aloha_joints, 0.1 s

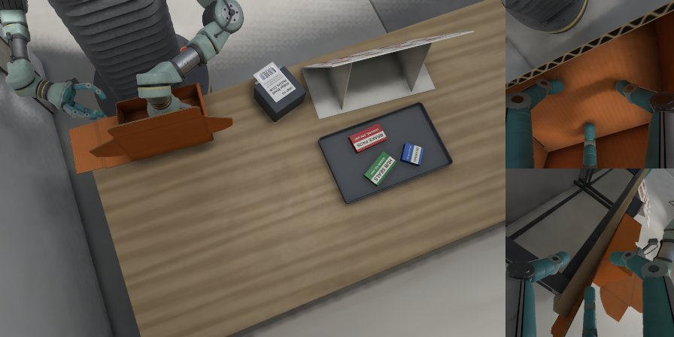R joints -22 13 12 107 114 -68 -71, 355 -168 780, 62 76 -19, 7 19 98, 64, tips 0 -40 146, 35 20 146, -35 20 147. L joints 57 13 -67 87 100 -125 18, 496 36 817, 0 0 -100, 0 100 0, 83, tips 0 49 146, 43 -23 145, -44 -25 146. Torso joints 382. Base. Camera 1011 73 1956, -24 12 -96, 37 93 2
[0.993, 0.231, -1.167, 1.513, 1.747, -2.179, 0.306, 0.58, 0.000, 0.049, 0.146, 0.043, -0.023, 0.145, -0.044, -0.025, 0.146, -0.380, 0.228, 0.203, 1.865, 1.985, -1.192, -1.242, 0.45, 0.000, -0.040, 0.146, 0.035, 0.020, 0.146, -0.035, 0.020, 0.147, 0.382, 0.000, 0.000, 0.000]

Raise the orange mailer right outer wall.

[0.973, 0.229, -1.166, 1.496, 1.724, -2.167, 0.286, 0.61, 0.000, 0.050, 0.147, 0.045, -0.025, 0.146, -0.044, -0.025, 0.147, -0.383, 0.135, 0.249, 1.750, 2.059, -1.210, -1.457, 0.46, 0.000, -0.040, 0.146, 0.035, 0.020, 0.147, -0.035, 0.020, 0.146, 0.382, 0.000, 0.000, 0.000]
